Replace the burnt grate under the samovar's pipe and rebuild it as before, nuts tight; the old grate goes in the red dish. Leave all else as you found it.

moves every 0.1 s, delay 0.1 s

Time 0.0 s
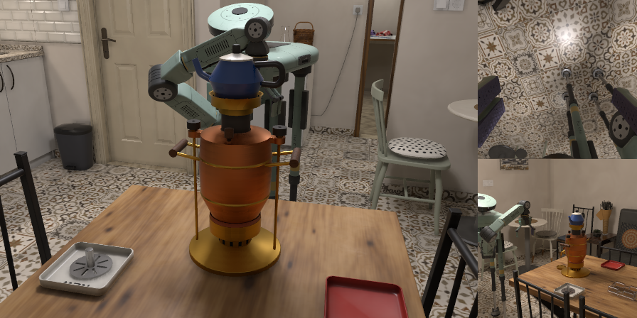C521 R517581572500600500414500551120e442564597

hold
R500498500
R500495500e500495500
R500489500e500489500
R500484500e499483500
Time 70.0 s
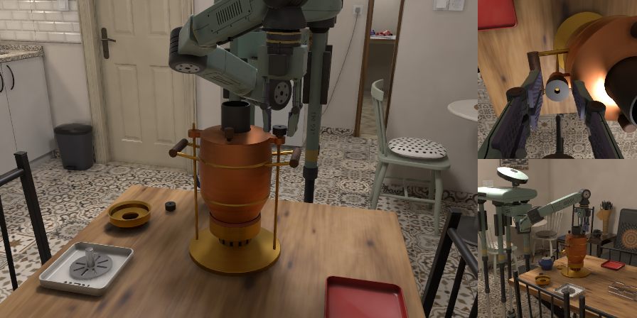C521 R523556454500600500414500551037e473527521

R500500500500562500500
R500500500500561499500
R500499500500562499500e501490506
R499500500500562500500e501495504
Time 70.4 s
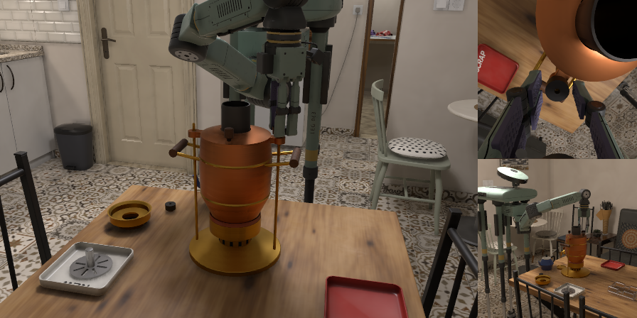C521 R523556454500600500487500599037e473522524

R500500500500561500500e500499501
R500500500500561500500e500499501
R500500500500562500500e499503498
R500500500500562500500
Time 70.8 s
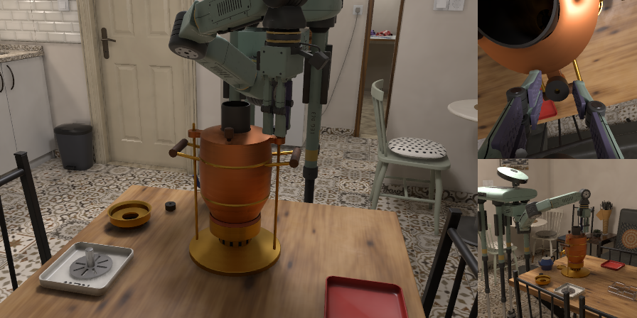C521 R523556454500600500569500572037e474521524

R500500500500561500500e500502499
R500500500500562500500
R500501500500561500500e499502499
R500500500500563500500
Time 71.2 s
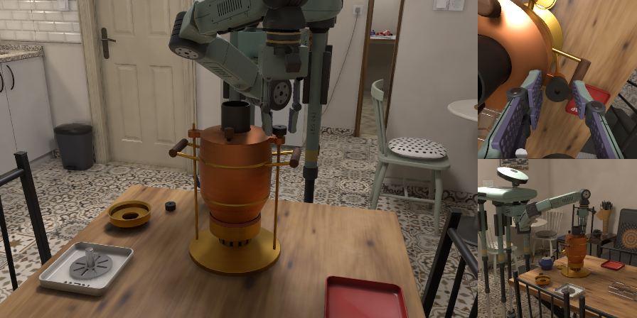C521 R523556453500600500600500502037e474521524

R500500500500561500500e499502499
R499499500500561500500e500502499
R500500500500561500500e499505498
R500500500500561500500e500499500
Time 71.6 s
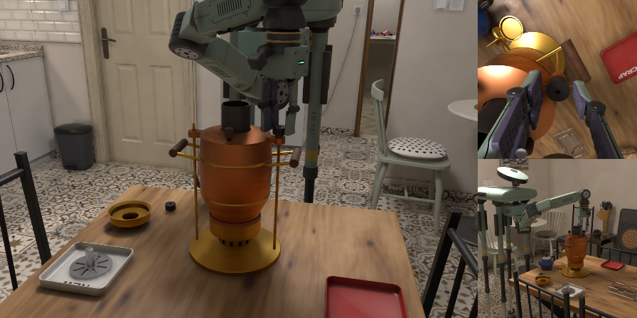C521 R523556454500600500555500416037e474522524

R501500500500561500500e500501499
R500500500500561500500
R500501500500557500500
R499499500500537500500
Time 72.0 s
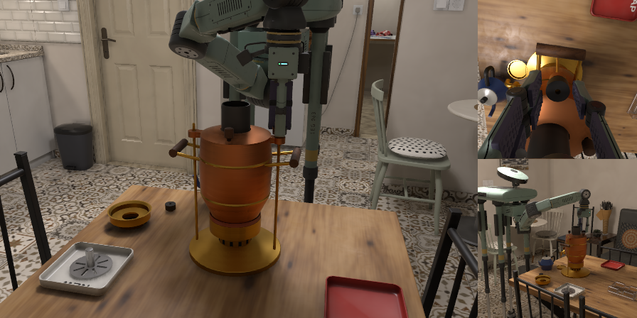C521 R523556454500600500472500404037e474519526

R500499500500515499500
hold
hold
R500500500500499500481
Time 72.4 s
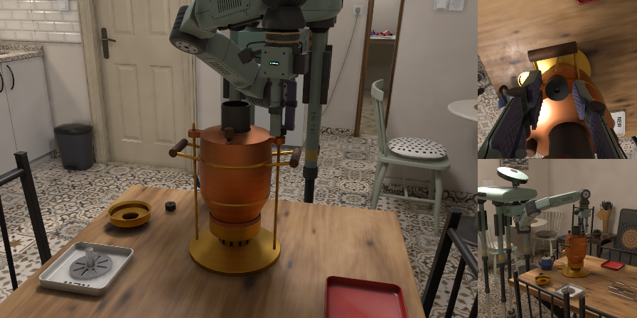C521 R523556453500600500459500409037e474518526

hold
R500500500
hold
hold
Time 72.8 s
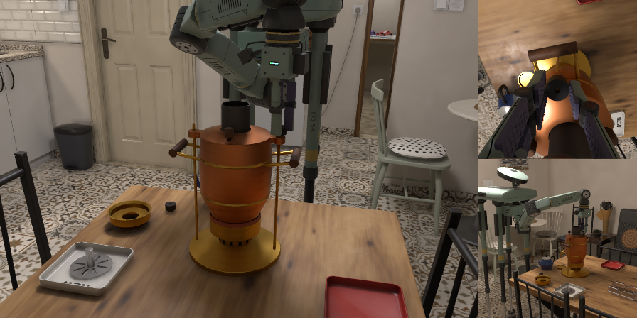C521 R523556454500600500460500408027e474518526

hold
R500500500500496500500
R500500500500475500500
R501500500500453500500e496515491
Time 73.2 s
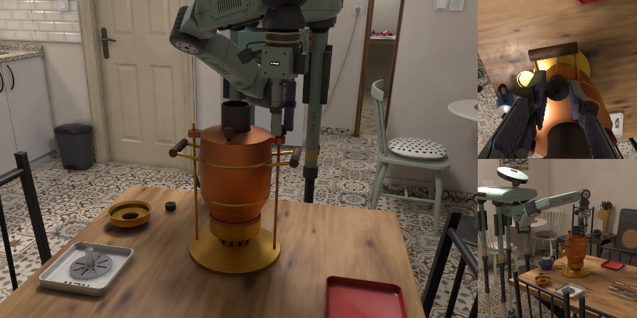C521 R523556453500600500474500404026e474519526

R501500500500441500500
R500500500500439500500
R500500501499438500500
R500499501499439500500
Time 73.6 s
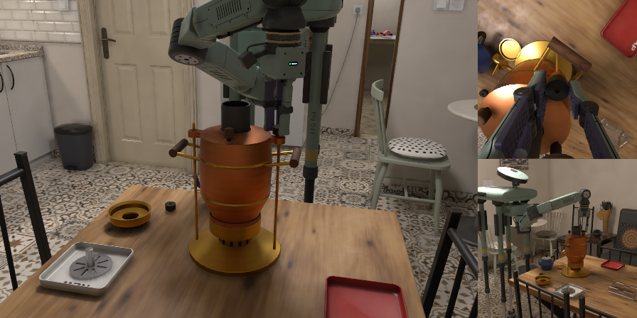C521 R523556453500600500557500418026e473526522

R500499501500439500500
R500499501500438500500
R500499501500440500500e500504498
R500499501500438500500
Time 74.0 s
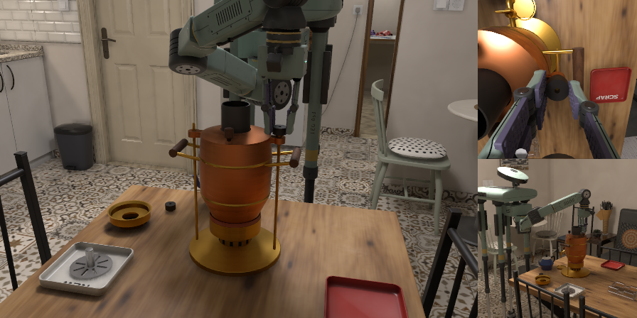C521 R523556453500600500600500492026e473530519

R500499501500437500500e500499501
R499499501500438500500e500499501
R499499501500439500500e500498501
R499499501500438500500e500498501
